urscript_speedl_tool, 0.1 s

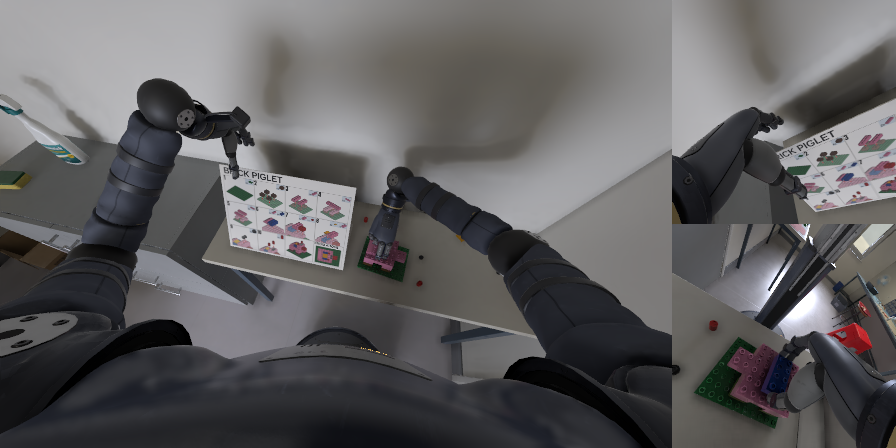R 156 656 317, 1 100 -1, -35 -1 -94, 58, tips 15 10 124, 24 83 125, 7 84 125, -10 42 56, -22 42 51. L -237 397 440, 0 100 0, -9 0 -100, 96, tips 15 12 123, 21 -106 124, 4 -106 125, -13 -107 122, -28 -104 102. Base. Camera 1508, 0 85 52, 100 0 0

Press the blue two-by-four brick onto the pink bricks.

speedl(in_tool([0.001, 0.001, 0.015, 0.00, 0.00, 0.00]), a=5) # right
rq_move(139) # right
set_thumb([0.000, 0.000, 0.000]) # right
set_index([0.000, 0.000, 0.000]) # right
set_middle([0.000, 0.000, 0.000]) # right
set_ring([0.000, 0.000, 0.000]) # right
set_little([0.000, 0.000, 0.000]) # right
speedl(in_tool([0.000, 0.000, 0.000, 0.00, 0.00, 0.00]), a=5) # left
rq_move(0) # left
set_thumb([0.000, 0.000, 0.000]) # left
set_index([0.000, 0.000, 0.000]) # left
set_middle([0.000, 0.000, 0.000]) # left
set_ring([0.000, 0.000, 0.000]) # left
set_little([0.000, 0.000, 0.000]) # left
set_base([0.000, 0.000, 0.00])
